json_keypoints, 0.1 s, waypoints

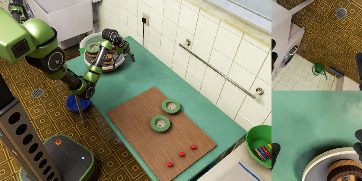R 584 -255 981, 0 0 -100, -78 62 0, 123, tips 0 -71 145, 12 69 147, -12 69 147. L 532 686 953, 33 34 -88, -94 6 -33, 126, tips 0 75 145, 12 -74 147, -12 -74 147. Base. Camera -372 -949 1981, 58 36 -73, 53 -85 0
{"right": {"points": [583.6, -255.9, 1101.1, 640.0, -300.0, 981.1, 527.9, -210.8, 981.2], "thumb": [0.0, -71.0, 145.4], "index": [11.5, 69.4, 146.7], "middle": [-11.5, 69.3, 146.7]}, "left": {"points": [491.6, 644.5, 1058.4, 463.0, 690.2, 928.7, 600.4, 681.0, 977.4], "thumb": [0.0, 75.2, 145.4], "index": [11.5, -74.1, 146.5], "middle": [-11.5, -74.1, 146.5]}, "base": [0.0, 0.0, 0.000]}

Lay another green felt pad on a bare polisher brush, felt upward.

{"right": {"points": [565.6, -353.5, 1081.2, 612.5, -409.1, 961.8, 520.1, -298.9, 960.7], "index": [11.5, 70.2, 146.6], "middle": [-11.5, 69.8, 146.8]}, "left": {"points": [491.6, 643.8, 1058.7, 463.0, 689.7, 929.0, 600.4, 680.5, 977.8]}, "base": [-0.5, -0.4, 0.000]}
